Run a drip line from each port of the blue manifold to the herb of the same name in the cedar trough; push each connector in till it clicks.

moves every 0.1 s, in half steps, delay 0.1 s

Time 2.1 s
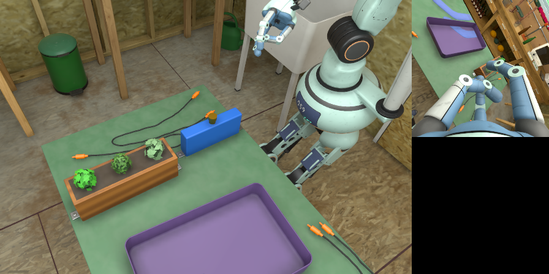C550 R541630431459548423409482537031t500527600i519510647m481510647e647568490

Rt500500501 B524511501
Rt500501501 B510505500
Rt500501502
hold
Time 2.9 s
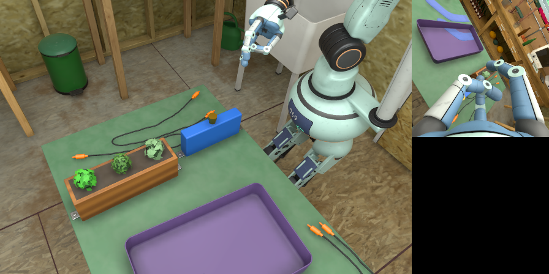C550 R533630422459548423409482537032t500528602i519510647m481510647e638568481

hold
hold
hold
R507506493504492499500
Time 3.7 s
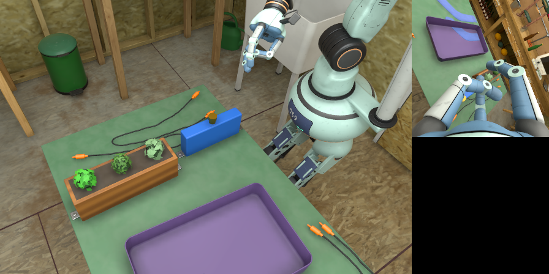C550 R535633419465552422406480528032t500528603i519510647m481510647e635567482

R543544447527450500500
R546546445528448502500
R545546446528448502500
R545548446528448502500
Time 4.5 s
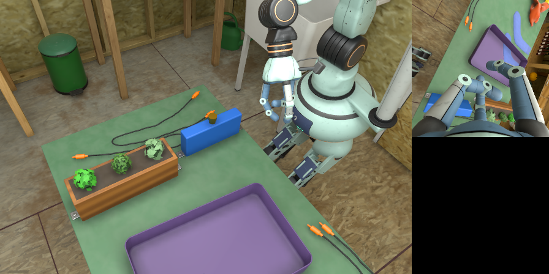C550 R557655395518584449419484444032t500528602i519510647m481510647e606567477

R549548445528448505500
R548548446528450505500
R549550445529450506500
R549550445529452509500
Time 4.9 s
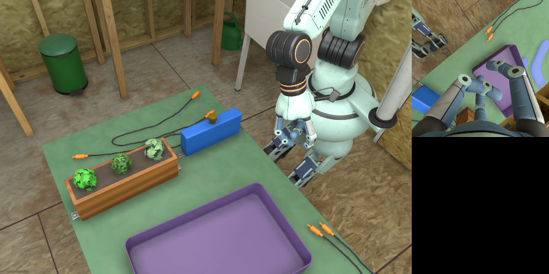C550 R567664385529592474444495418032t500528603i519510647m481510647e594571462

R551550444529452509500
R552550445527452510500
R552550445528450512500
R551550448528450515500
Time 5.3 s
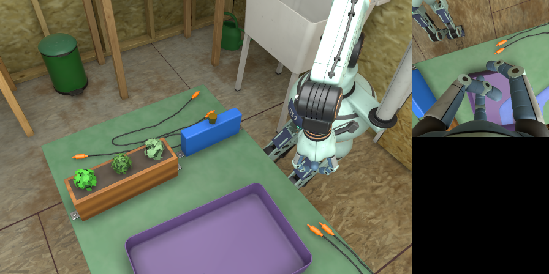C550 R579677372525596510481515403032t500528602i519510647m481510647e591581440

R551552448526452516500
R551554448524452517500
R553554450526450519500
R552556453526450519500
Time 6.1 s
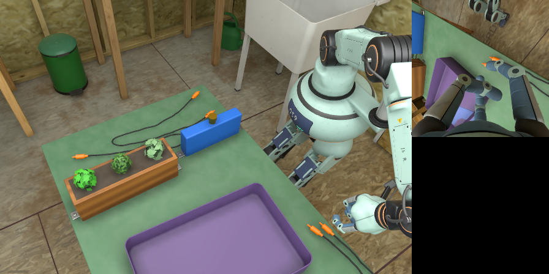C550 R599700352475583550540556427032t500528602i519510647m481510647e611614400

R524560483514468512500
R508546494507482507500
R497530502
R496514505
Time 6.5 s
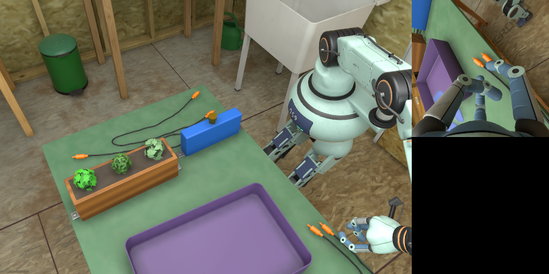C550 R604713347456574550549567445032t500528602i519510647m481510647e621629393

hold
hold
hold
R498512501
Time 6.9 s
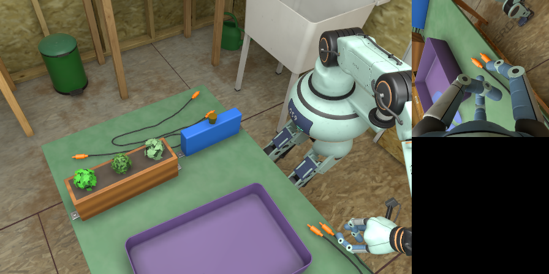C550 R604714348455574550550567444032t500528603i519510647m481510647e620629393

R498524504
R497534507
R496540508
R496542508
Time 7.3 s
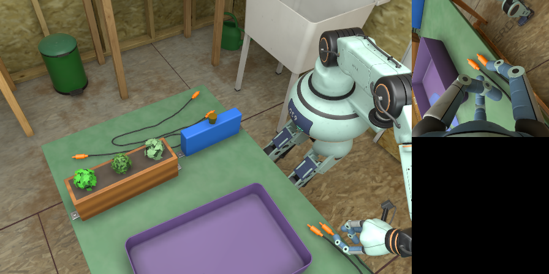C550 R604720349455574550549567444032t500528602i519510647m481510647e620630393

R494538509
R495528506
R496516505
R498506504
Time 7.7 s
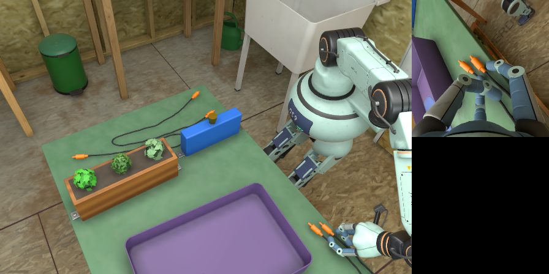C550 R603727350455574550549567444031t500528603i519510647m482510646e620634392

hold
Ri500501500
Ri499502500
R498504501
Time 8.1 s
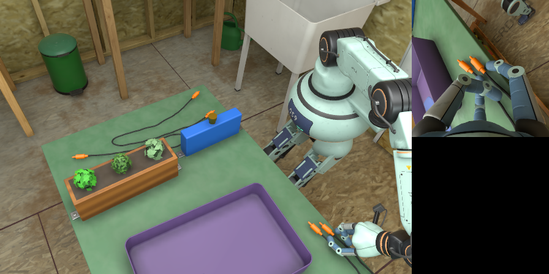C550 R602727351455575549549567444031t500528602i518510647m482509646e620634392

hold
R498506501i500503501
hold
R498506501i500504501
Ri501506502
Ri501507502
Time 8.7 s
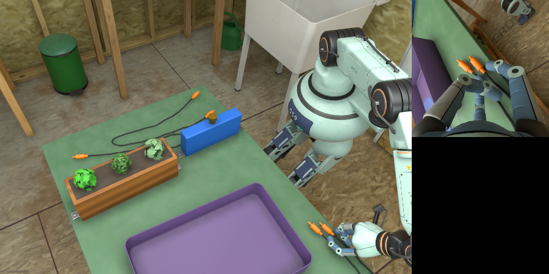C550 R603728351455575549550567444030t500528602i518509646m482508646e620634392

Ri501505501m510497501
Ri501502501m520491489
Ri488494499m520491489
Ri485493495m518491487
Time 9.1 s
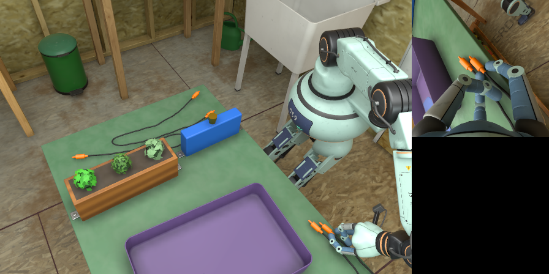C550 R603728351456575550550567444020t500528603i517508646m495502642e620634392

Ri486494495m516492485
Rm512494488
Rm507498491
Rt500500499m502499495
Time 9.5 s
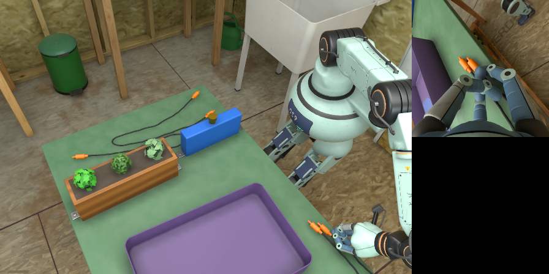C550 R602728351456575550550567444014t500528602i504502642m511493627e619634392

hold
hold
Rm501500498
hold
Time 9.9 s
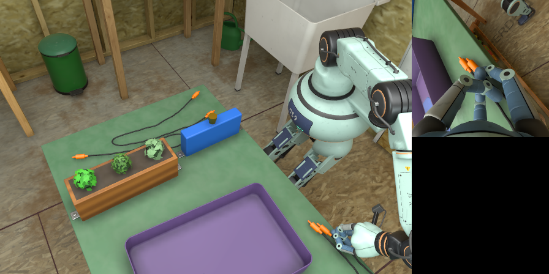C550 R602728351456575550549567444014t500529601i502502641m511493624e619634392

Rt500500501
hold
Rt500500501
R502492496
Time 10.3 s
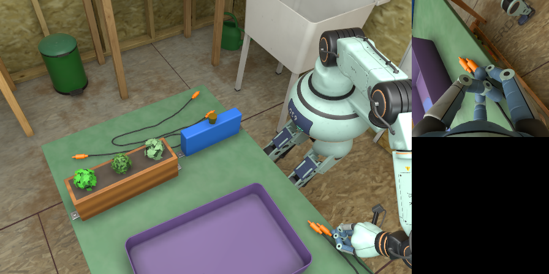C550 R602728351456575550550567444014t500529601i502502641m511494624e619634392

R507480493
R512470489t500499500
R512464486
R511470487
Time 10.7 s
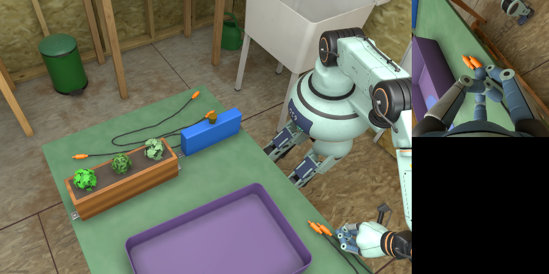C550 R604723349456575550549567444013t500529600i502502641m510494624e620633392

R507480493
R505488497
Rt500500502
R500500500
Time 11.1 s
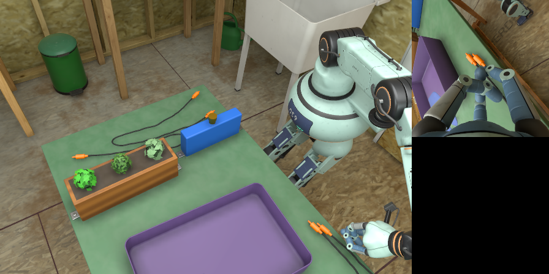C550 R605719347456575550550567444013t500528600i502502641m511494624e621632392

hold
Ri503502504m497502507
Ri514508505m490506512
Rt500499500m484509514
Ri512506502m483510513
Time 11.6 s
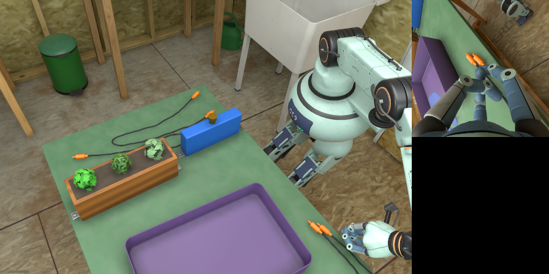C550 R605719347456575550550567444015t500528602i509506645m505497632e621632392

Rm482511511
Rm485509508
hold
Rt500501501
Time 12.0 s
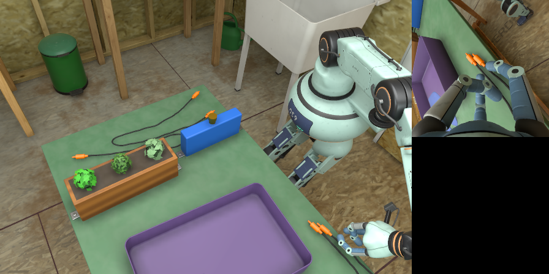C550 R605719347456575550550567444028t500528601i518510647m485509645e621632392

hold
hold
R490500507498500497500
R478502514497500495500
R468502521493502493500
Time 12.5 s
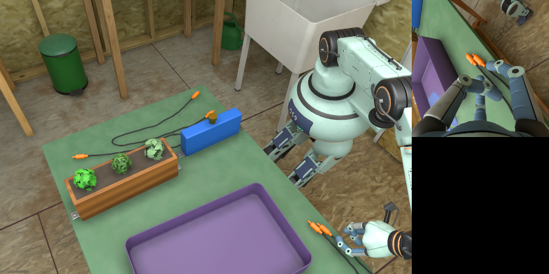C550 R605719348456575549550566444031t500529602i518510647m482510646e621631393

R465504523491502491500
R463504524489500491500
R462506522487500489500
R462508522486502488500
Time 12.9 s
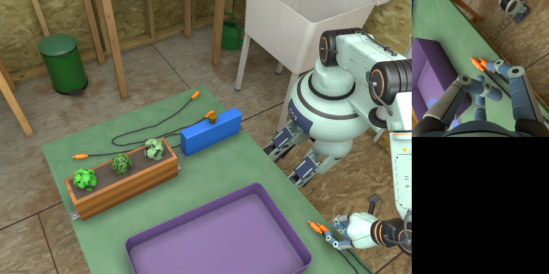C550 R598720352460580546553560440031t500529602i518510647m482510646e614621396

R463510524485502486500
R466514522484502484500
R471518518484502484500
R483516510490500490500
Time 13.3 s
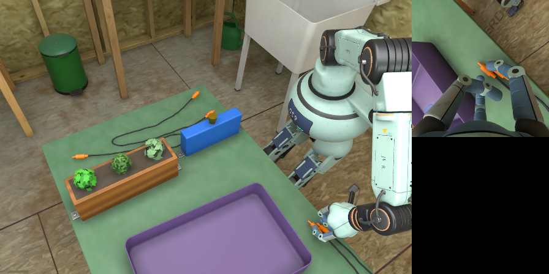C550 R589723357470589535558546433031t500529602i518510647m482510646e606612402

R492512503
R492508496500496500500
R488504487500492500500
R483500480500488500500
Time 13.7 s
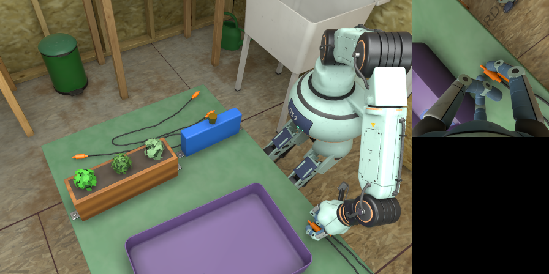C550 R587726358474591531560541431031t500529602i518510647m482510646e603611403

R481500477500486500500
R480500475500486500500i500501500
R481500477500486500500
R484500482500488500500
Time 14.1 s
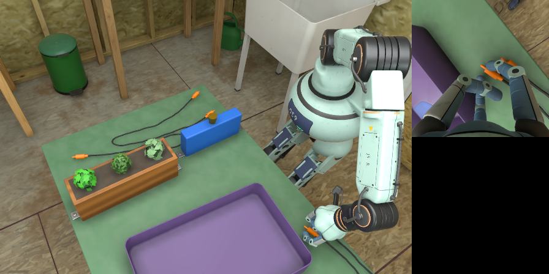C550 R583726354471591529566541437031t500529602i518510647m482510646e602613402

R491498487498492501500
R497492495
R503484500
R514478500502502503500
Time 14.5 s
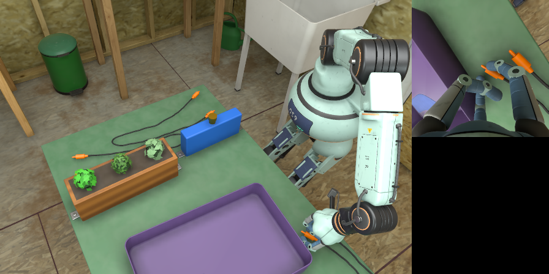C550 R580725350469591526571541442031t500529602i518511647m482510646e601614402

R526476496507504507500
R543478491511504512500
R558482488514508517500
R567490487516510518500
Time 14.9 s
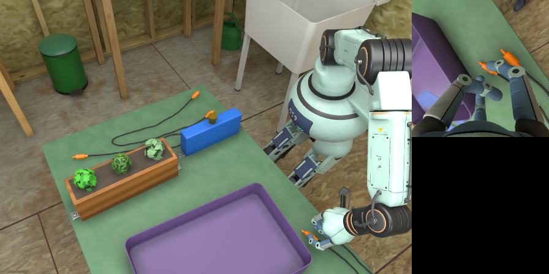C550 R586720350465588531567547442032t500529602i518511647m482510646e606614401

R568496485518510519500
R562500487516508516500
R550504491512506513500
R534504493510504510500
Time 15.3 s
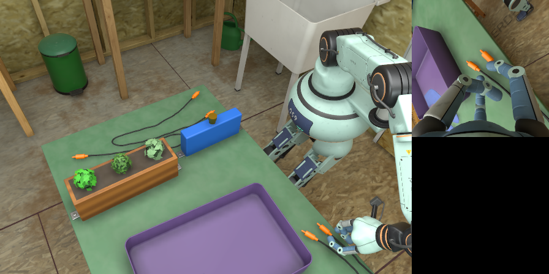C550 R600718347457579544556562445032t500529602i518511647m482510646e617626394

R519504496506504505500
R509502499
hold
hold
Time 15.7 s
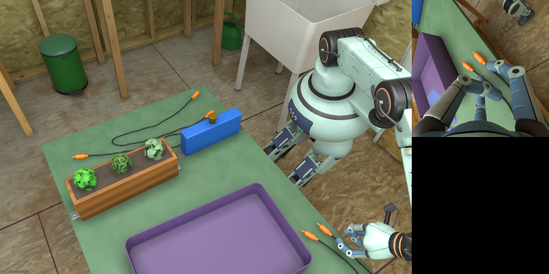C550 R605719346454574549552567446032t500529602i518511647m482510646e622633392

hold
R495508503
R491516509
R487522512498498501500
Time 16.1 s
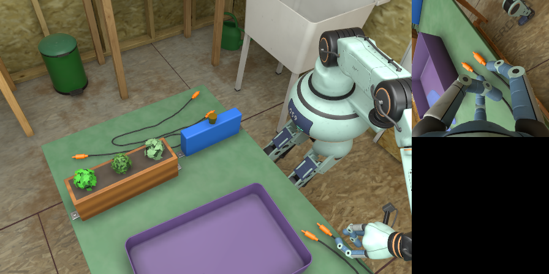C550 R604720347455574549552567446032t500529602i518511647m482510646e621633392

R487526512
R488528514
R488526511
R491520509
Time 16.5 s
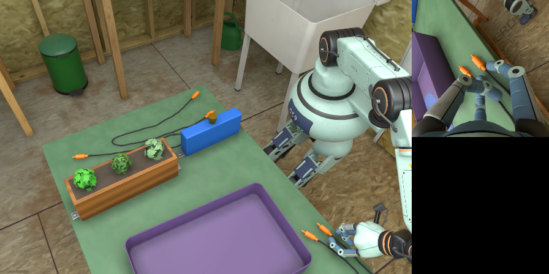C550 R601726350454574548552567446031t500529602i518511647m482510646e620633392

R496512505
R498506501
R498504501
Ri501503502m499503502
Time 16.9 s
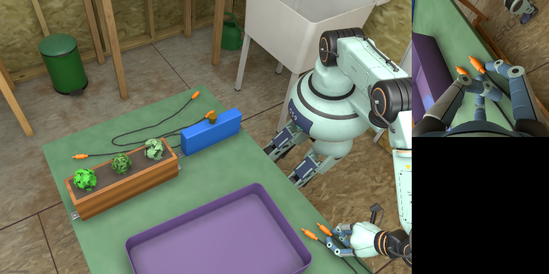C550 R601728350454575548552567446030t500529602i518509646m482509646e619633392

Ri502504502m499504502
Ri491497501m509497501
Ri481490489m519490489
Ri482491489m518491489
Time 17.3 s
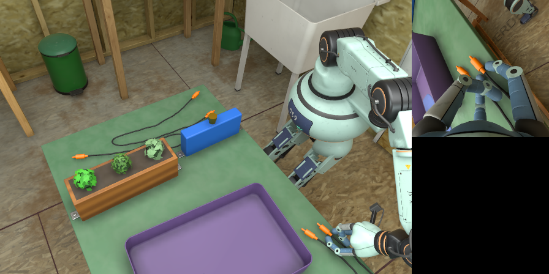C550 R601728350454575548552567446025t500529602i514508647m486508647e619633392

Ri488494490m512494490
Ri490500495m510500495
hold
hold
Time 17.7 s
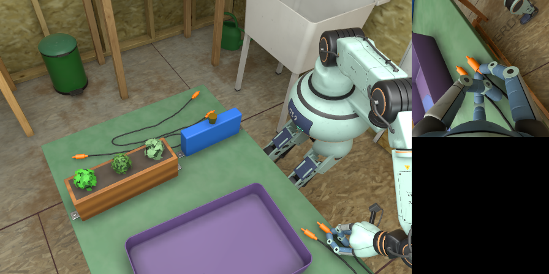C550 R601728351454575548552567446016t500529602i509502642m491502642e619633392

Rt500499498
Rt500499499
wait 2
R500482500
R496462505500502500500
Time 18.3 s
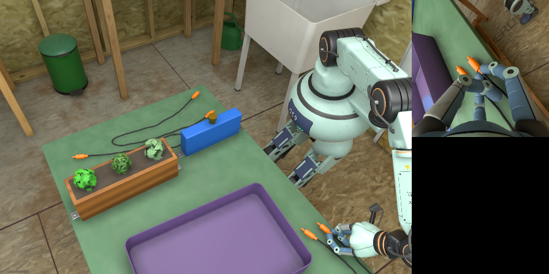C550 R601728350454575548552567446016t500528601i509503642m491503642e619633392

R477452529495516494500
R452450554492534486500
R438460572492544481500
R432474581490548480500
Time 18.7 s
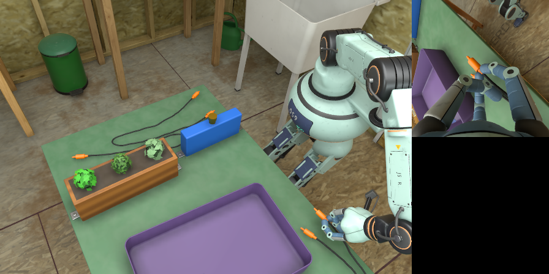C550 R594718359467579551546561435016t500528601i509503642m491503642e612621397

R432484583489550481500
R429490583489550481500
R426492582487550482500
R425492581486550481500
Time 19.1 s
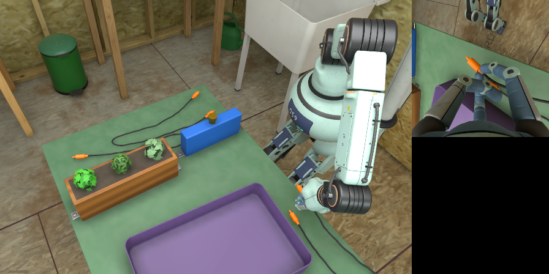C550 R582715374494586551530550419016t500528601i509503642m491503642e594606409

R422492576484548482500
R418494571484548484500
R415492563482550486500
R411490554481550487500
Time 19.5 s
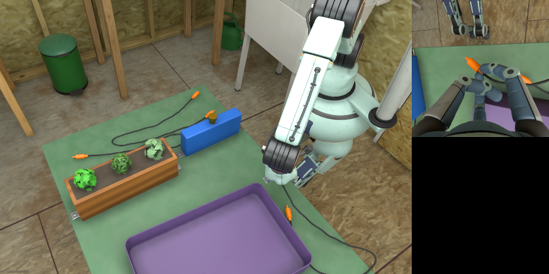C550 R563714393526590534499536407016t500528601i509503642m491503642e578597424

R403488543480548490500
R399486531479546491500
R395484521477546492500
R394484517478548494500
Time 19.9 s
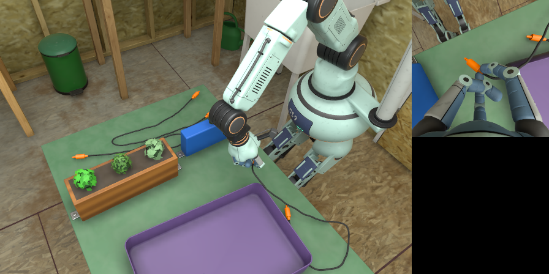C550 R542711400542591506466522408016t500528601i509503643m491503642e565596438

R394484514477546495500
R395482511475546496500
R395482511475548496500
R397482515475548493500
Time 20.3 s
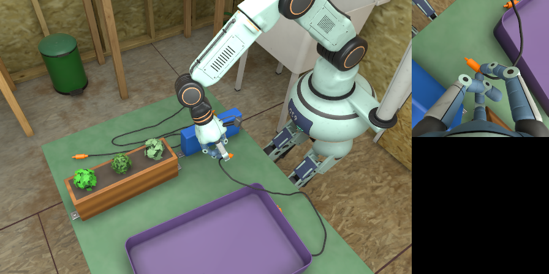C550 R519707403542587475437509423016t500528601i510503643m491503642e555599449

R402482521475548493500
R409482528475550493500
R420482536476552490500
R428482547476552488500
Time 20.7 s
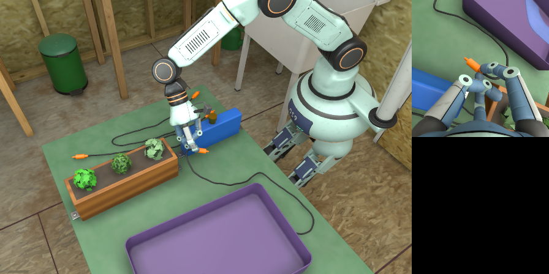C550 R497702407532578446413502450016t500528601i510503643m491503642e547604458

R440480558478552484500
R451480565482552481500
R453490568486552478500
R451506569490552473500
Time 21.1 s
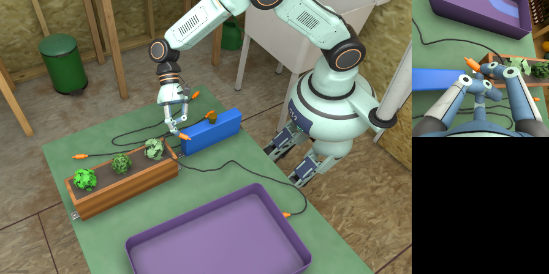C550 R484698420516565425401509487016t500528601i510503643m491503642e543605470

R446526566495548469500
R445542564501544467500
R456558569507540465500
R473564576509534461500
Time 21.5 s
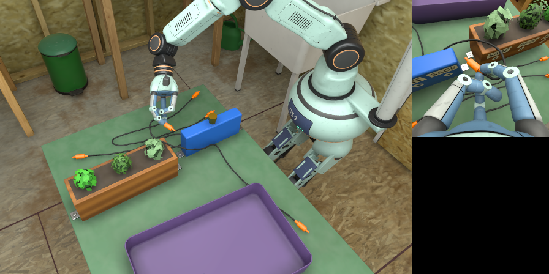C550 R474703433505560420406530517016t500528601i509503643m491503642e538610479

R502556575512530459500
R530544569514526458500
R549532548512522462500
R555522522509514469500
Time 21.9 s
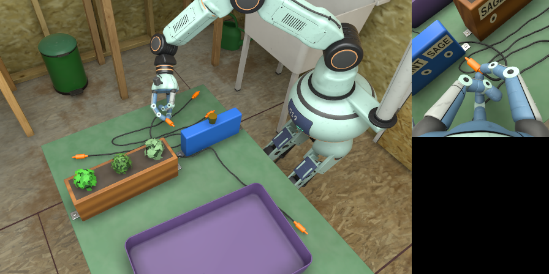C550 R474715449506565424426554541016t500528601i510503643m491503642e535617486

R542514500507506483500
R522508486503502493500
R509504489
R502502496
